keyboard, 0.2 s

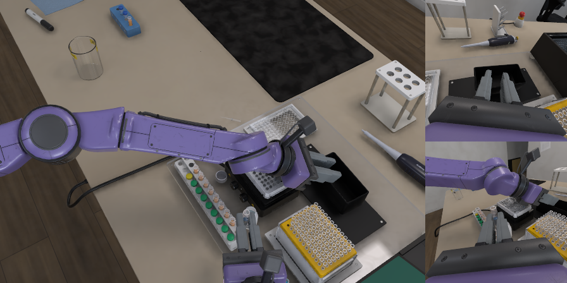R 52 676 333, -7 18 98, 100 0 7, 10. L 234 728 477, 84 52 15, 17 0 -98, 22. Camera 806, -1 80 60, 100 1 0

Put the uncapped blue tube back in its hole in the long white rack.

R> x3
